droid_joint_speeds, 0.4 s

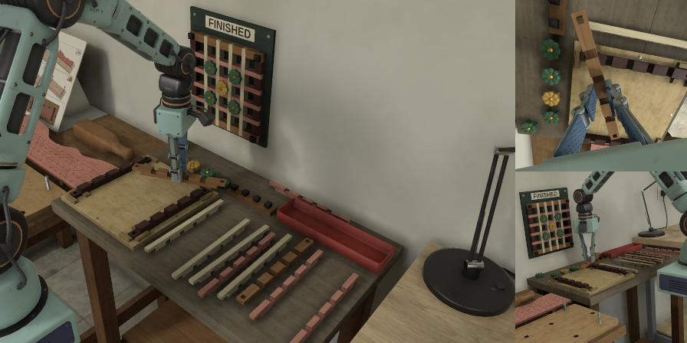R joints -15 29 -5 99 3 52 74, 520 96 76, 0 0 -100, -91 -42 0, 19. Torso joints 320. Base. Camera -151 -636 725, 67 50 -55, 62 -78 5

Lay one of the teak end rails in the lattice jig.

[-0.24, 0.22, -0.13, -0.35, 0.09, 0.17, 0.77, 0.92, 0.000, 0.000, 0.000, 0.000]
